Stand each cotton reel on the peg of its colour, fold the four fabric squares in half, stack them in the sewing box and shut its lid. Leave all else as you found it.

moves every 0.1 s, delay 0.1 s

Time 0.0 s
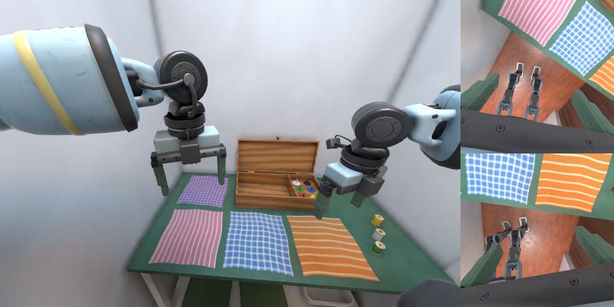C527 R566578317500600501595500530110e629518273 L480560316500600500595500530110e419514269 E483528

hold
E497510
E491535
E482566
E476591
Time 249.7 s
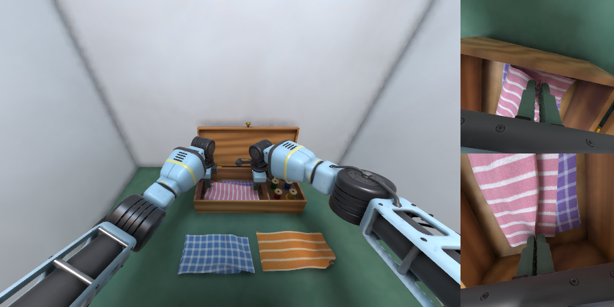C537 R529641364500600500500500600002e570571301 L473641366500600500500500600008e447587294 E500538

R499489500 L500496500
hold
hold
hold
hold
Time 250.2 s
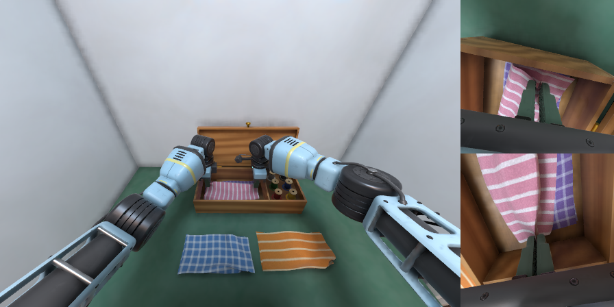C537 R528638364500600500500500600002e571570301 L473639366500600500500500600008e446587294 E500538

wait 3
R500508503
R499516504
R499519502
R499517500
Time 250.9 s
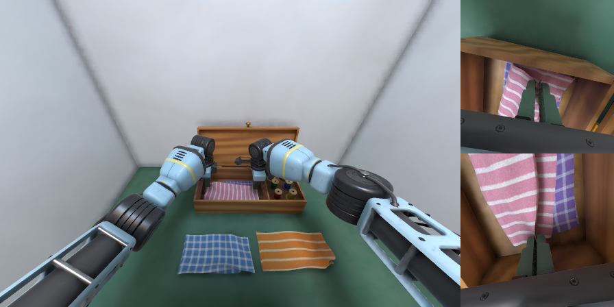C537 R528643365500600500500500600002e568572301 L473640366500600500500500600008e446587294 E500538

R500511499
hold
hold
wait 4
R500500500500500500520
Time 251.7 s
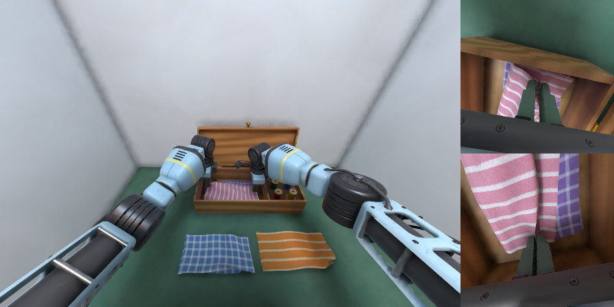C537 R528646365500600500500500600002e567574300 L473639366500600500500500600008e446587294 E500538

hold
hold
hold
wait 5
R503499500
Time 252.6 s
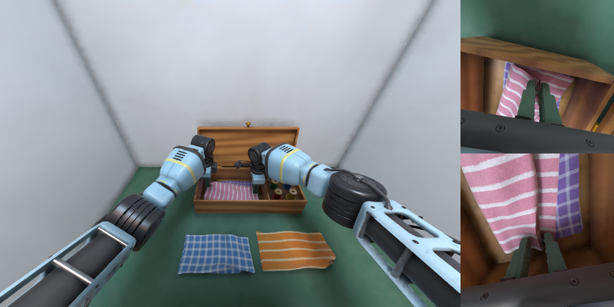C537 R528647365500600500500500600022e567574300 L473639366500600500500500600008e446587294 E500538

R506498501
R508498503
R507499504
hold
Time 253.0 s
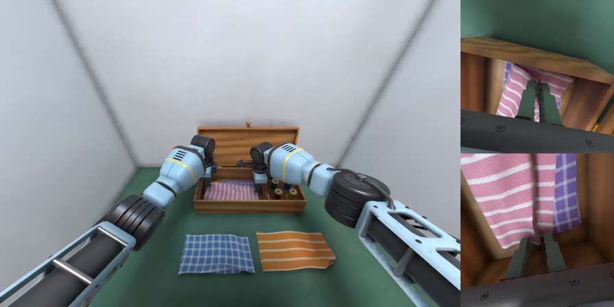C537 R531646366500600500500500600022e568574300 L473639366500600500500500600008e446587294 E500538

R501500501
R500500500
hold
R500500500500500500493
hold
R500500500500500500493
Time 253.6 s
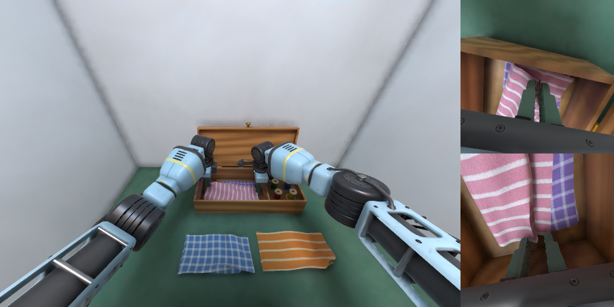C537 R531646366500600500500500600016e568574300 L473639366500600500500500600008e446587294 E500538

R500500500500500500494
hold
R500500500500500500497
hold
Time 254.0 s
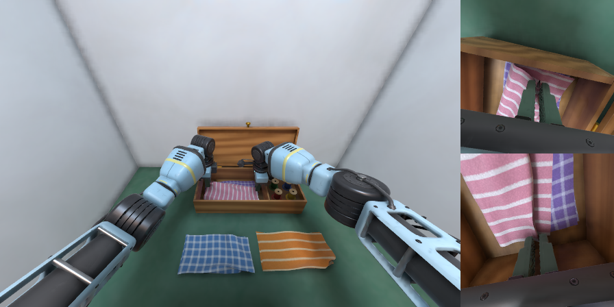C537 R531646366500600500500500600009e568574300 L473639366500600500500500600008e446587294 E500538

R500500500500500500497
hold
hold
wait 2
R499493500e501493502
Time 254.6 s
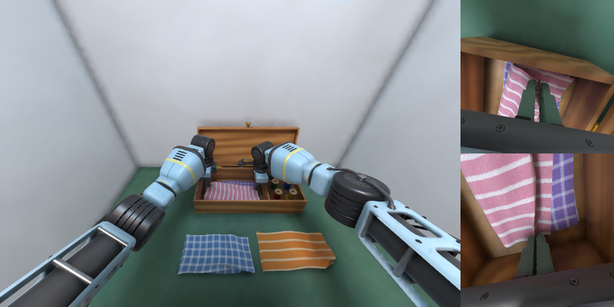C537 R531646366500600500500500600002e568574300 L473639366500600500500500600008e446587294 E500538

R498487500
R497483499
R497486498
R499491499
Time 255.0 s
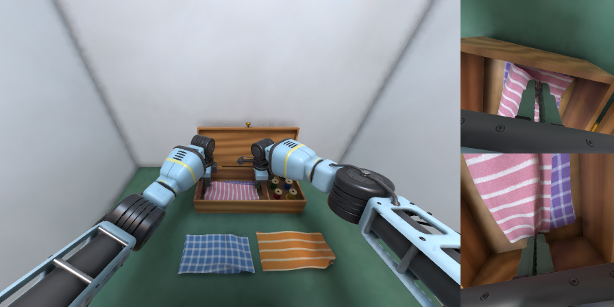C537 R531641366500600500500500600002e569571301 L473640366500600500500500600008e447587294 E500538

hold
hold
R500500500
hold
R500499500 L500499500501500500500
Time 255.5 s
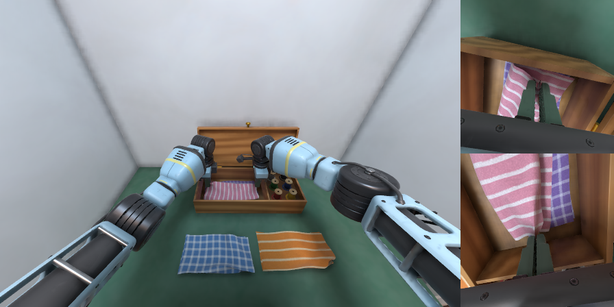C537 R530639366500600500500500600002e570570301 L473640366500600500500500600008e446587294 E500538

R500494500503500500500 L500494500503500500500e491506498
R500488500506500500500 L500489500506500500500
R500482500508500500500 L500484499508500500500
R500478500510500500500 L500479499510500500500
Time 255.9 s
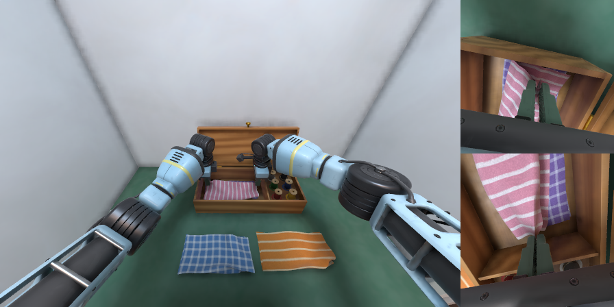C537 R530634366500600508500492600002e577567301 L474635366500600508500492600008e442591292 E500538

R500477500511500500500 L499477500511500500500
R500476500511500500500e521485497 L499477500511500500500
R500475500511500500500e518484497 L500476500511500500500
R500475501511500500500e516486497 L500475500511500500500
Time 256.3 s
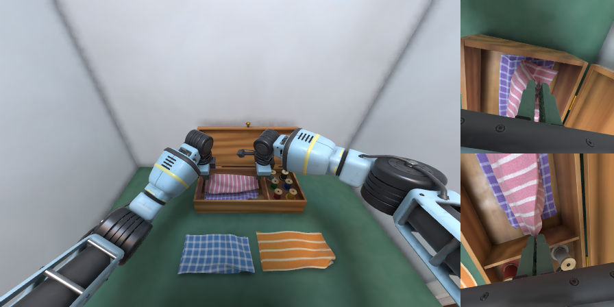C537 R530625366500597523500477597002e584563300 L473626366500597523500477597008e437595290 E500538

R500481500508500500500 L500481500508500500500
R500487501505500500500 L500488501505500500500
R500494501 L500493501
R500498500501500500500
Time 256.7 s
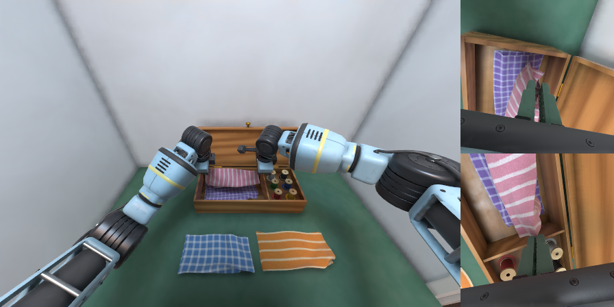C537 R530617366500594534500466594002e590558299 L473618366500594534500466594008e434597289 E500538

R500500500
hold
hold
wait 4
R500507501498500500500 L500504500498500500500
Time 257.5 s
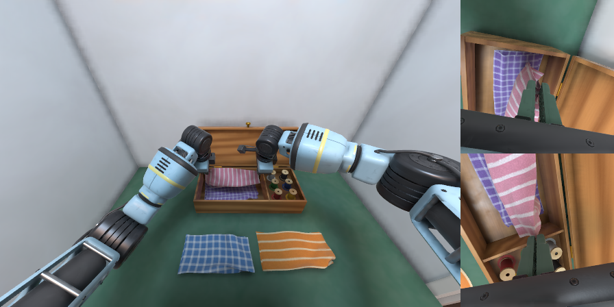C537 R530617366500594534500466594002e590558299 L473618366500594534500466594008e434597289 E500538

R499515501495500500500 L500509500496500500500
R499522501492500500500 L500513501494500500500
R499525501491500500500 L500515500493500500500
R499526501490500500500 L500517499492500499500
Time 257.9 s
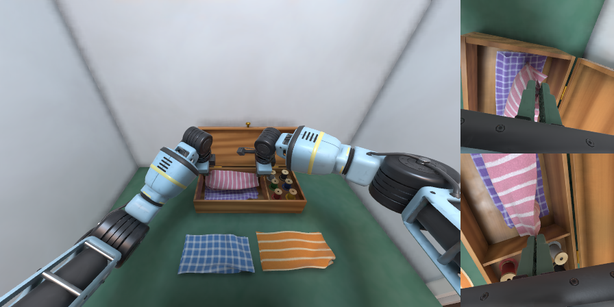C537 R530624367500597525500475597002e585563300 L473622366500596527500473596008e437596290 E500538

R499526501490500500500 L500518499492500499500
R499525501491500500500 L500519500492500500500
R499525500491500500500 L500520500492500501500
R499525498491500500500 L501520500492500500500
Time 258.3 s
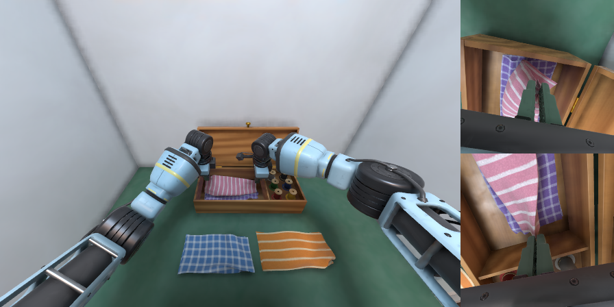C537 R530636367500599511500489599002e575569301 L473631366500599515500485599008e440594291 E500538

R499525497492500500500 L501520500492500500500
R500520497495500500500 L501516500494500500500
R500512497498500500500 L500510500497500500500
R500505498
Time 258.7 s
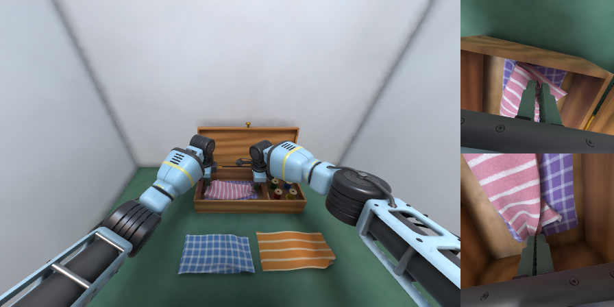C537 R529645366500600501500499600002e567574300 L474638366500600505500495600008e444590292 E500538

hold
hold
L499501500499500500500
hold
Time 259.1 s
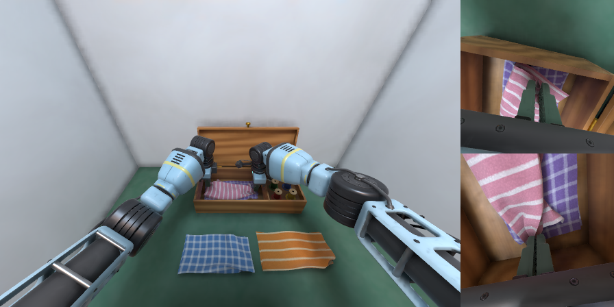C537 R529646366500600500500500600002e567574300 L474639366500600504500496600008e444590293 E500538

R500500500499500500500
hold
hold
hold
